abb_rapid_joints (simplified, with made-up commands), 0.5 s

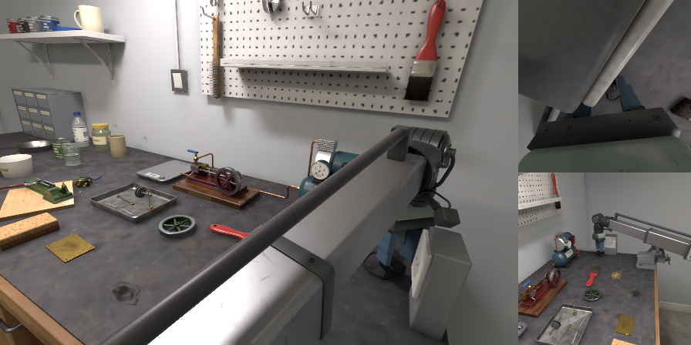R joints -28 101 214 232 -2 -101 -60, 871 431 56, 0 -3 -100, -100 4 0, 47. Camera 471 105 377, 29 89 -35, 96 -29 5
MoveAbsJ [-28.0,100.6,213.9,232.0,-1.5,-101.4,-59.9], v10, fine, tool0;
g_MoveTo 47.1;

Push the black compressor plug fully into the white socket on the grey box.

MoveAbsJ [-27.9,99.6,212.4,230.5,-1.2,-100.4,-59.9], v40, fine, tool0;
g_MoveTo 40.1;
